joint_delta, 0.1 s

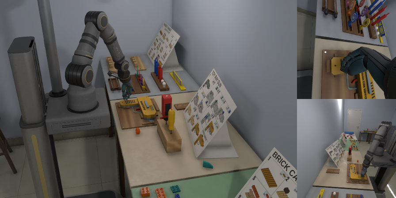R joints -55 33 -7 123 15 9 -11, 294 273 63, -25 -26 -93, 67 65 -36, 3, tips 13 31 104, 20 46 105, 5 47 105. Torso joints 583. Base. Camera 91 -1343 901, 18 87 -46, 98 -21 -1

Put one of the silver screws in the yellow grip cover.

R484500496505502504511497t500502499i500499500m500499499 B500500500
